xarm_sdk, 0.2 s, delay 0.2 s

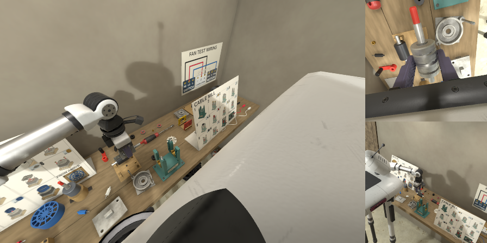R 589 -66 179, 1 0 -100, -100 -1 -1, 39. Base. Camera 232 -54 607, 54 -48 -69, -66 -75 0
arm.set_servo_cartesian([588.7, -66.5, 178.6, -179.7, 0.0, -89.6])
arm.set_gripper_position(305)
base.move(0.0, 0.0, 0.0)

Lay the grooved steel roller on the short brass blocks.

arm.set_servo_cartesian([539.3, -142.2, 219.7, -179.7, 0.0, -89.6])
arm.set_gripper_position(237)
base.move(0.0, 0.2, 0.0)
